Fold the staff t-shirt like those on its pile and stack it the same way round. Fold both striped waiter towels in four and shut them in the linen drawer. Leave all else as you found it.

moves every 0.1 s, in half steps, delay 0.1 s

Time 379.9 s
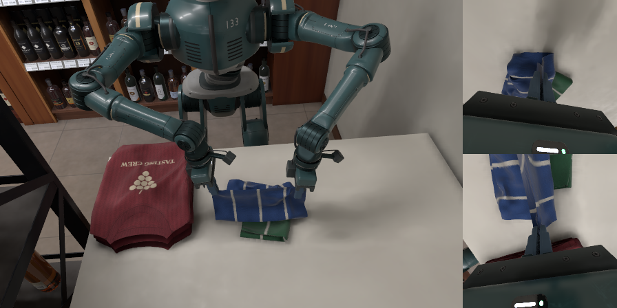C548 R473701397520598494496494400003e396632433 L532704395491599495495495400003e580621453

hold
R502502507506500500500 L500500506506500500500
R504504514515500499500 L500502513513500498500
R504506520523500499500 L500506519521500498500
R505506525528500498500 L501506523528500498500
R506506527530500499500 L500504527532500500500
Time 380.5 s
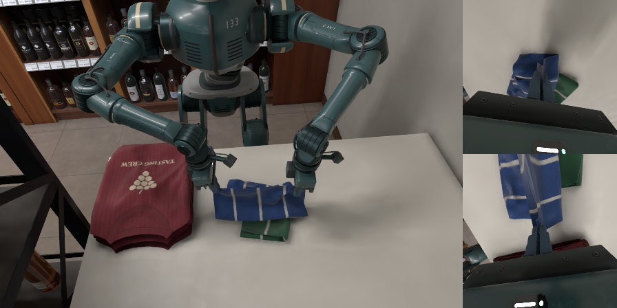C548 R474703402521597511496513401003e398634432 L532705399492599513495512401003e577623450

R507506525530500499500 L500504527532500500500
R507510523527500500500 L500508525528500498500
R510516520523500501500 L500510521521500498500
R515522513513500504500 L500516515
R517528505505498506500 L502522507504500499500
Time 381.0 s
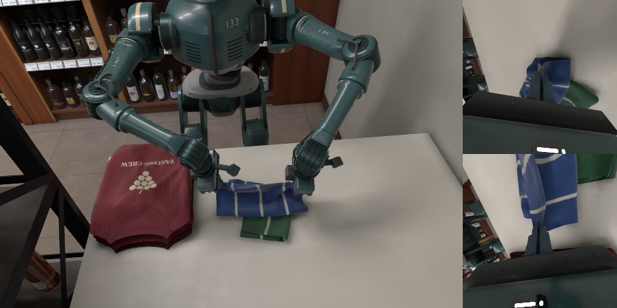C548 R477706407520593530495531405003e404640431 L532707405493595531496531405003e573626447

R518530502500498506500 L503526503
R518530502498498508500 L501526503498500499500
R516532497489498509500 L501528498489500496500
R513532492481498509500 L501528492481500494500
R511526491481498509500 L501524492481502494500
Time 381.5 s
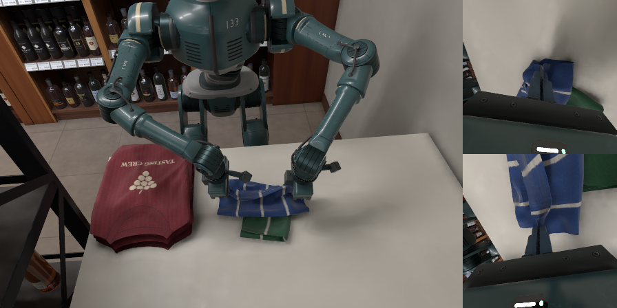C548 R481715407513596523495524403003e412642431 L532715404495597524496524403003e573628447

R508520494486498506500 L502518494485502495500
R505510497 L501510496
hold
hold
hold
hold
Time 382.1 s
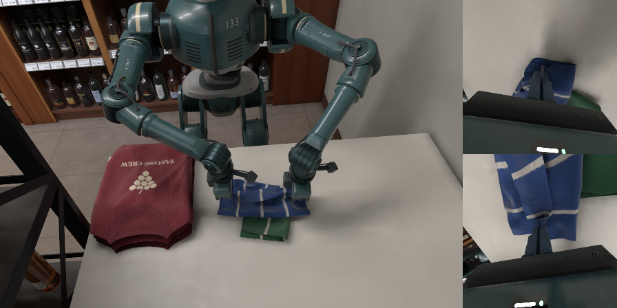C548 R482717406510598517496518402003e414642431 L532717404497598518496518402003e574628447

hold
R498502499497500501500 L500502500498500499500
R499508497492500504500 L503508499492500499500
R501514496486500504500 L503514499486500498500
R501516496484500505500 L503514499482500496500
R501516496484500505500 L501510498484500497500
R499510497490500505500 L501504498490500499500
